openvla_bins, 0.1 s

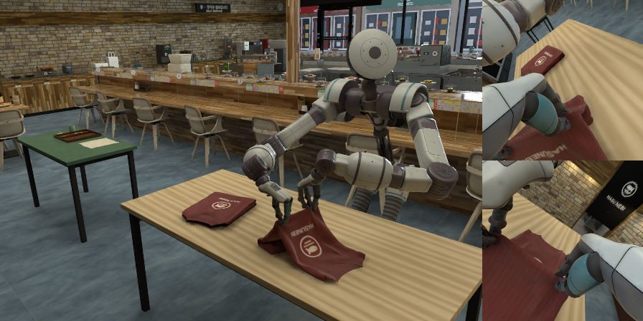R 175 246 1677, 12 97 22, 68 8 -73, 0, tips 22 42 154, 31 63 155, 5 62 154. L 308 204 1797, 12 97 23, 68 9 -72, 1, tips 22 -43 154, 30 -65 156, 9 -65 155. Base. Camera 909, -4 -95 -30

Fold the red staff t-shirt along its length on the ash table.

126 124 129 127 129 126 0 128 128 128 128 128 128 128 128 128 125 125 129 128 128 126 0 128 128 128 128 128 128 128 128 128 128 128 128
